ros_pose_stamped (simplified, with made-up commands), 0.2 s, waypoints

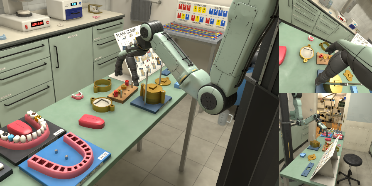R 295 -420 1012, -1 3 -100, 36 -93 -3, 114, tips 20 -10 148, 31 123 150, 8 123 150, -13 48 80. Base. Camera 567 557 1489, -28 -83 -48, -95 29 6
pose: {position: {x: 0.2954, y: -0.4203, z: 1.0117}, orientation: {x: -0.983, y: -0.181, z: 0.003, w: 0.017}}
gripper: {position: 0.1141}
thumb: {thumb_x: 0.0196, thumb_y: -0.0104, thumb_z: 0.1482}
index: {index_x: 0.0308, index_y: 0.1229, index_z: 0.1499}
middle: {middle_x: 0.0083, middle_y: 0.1226, middle_z: 0.1497}
ring: {ring_x: -0.0135, ring_y: 0.0485, ring_z: 0.0799}
base: {forward: 0.0000, left: 0.0000, turn_left: 0.000}

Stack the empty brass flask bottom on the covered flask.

pose: {position: {x: 0.3382, y: -0.4271, z: 0.9870}, orientation: {x: -0.991, y: -0.136, z: 0.021, w: 0.005}}
gripper: {position: 0.1143}
thumb: {thumb_x: 0.0195, thumb_y: -0.0109, thumb_z: 0.1484}
index: {index_x: 0.0309, index_y: 0.1224, index_z: 0.1498}
middle: {middle_x: 0.0084, middle_y: 0.1228, middle_z: 0.1497}
ring: {ring_x: -0.0135, ring_y: 0.0485, ring_z: 0.0801}
base: {forward: 0.0001, left: 0.0000, turn_left: 0.000}
